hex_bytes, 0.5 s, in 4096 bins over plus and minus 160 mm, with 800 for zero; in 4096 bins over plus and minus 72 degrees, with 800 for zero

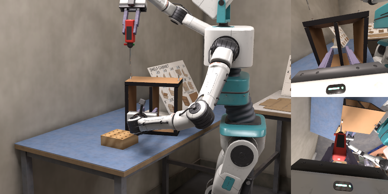R -76 122 2077, -12 86 -49, 97 0 -23, 42. L 18 479 1954, 23 0 97, 97 0 -23, 50. Base. Camera 605, 0 21 98, 100 0 0

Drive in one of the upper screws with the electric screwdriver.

82E7FA875800800800BF27FE7FD92C80E8008009B0800800800
